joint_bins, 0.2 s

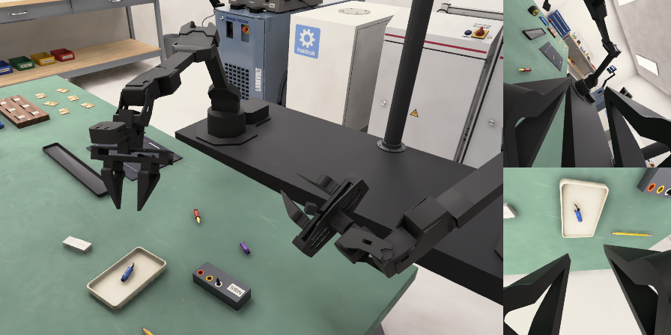R joints 26 35 57 5 54 -4, 624 -179 145, 48 31 -82, -49 87 5, 40. L joints 27 33 86 99 81 100, 433 58 191, -25 -97 5, -72 22 65, 40. Camera 920 371 587, -65 -55 -53, -65 76 0

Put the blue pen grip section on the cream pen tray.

128 127 128 128 130 128 153 128 128 128 128 128 128 154
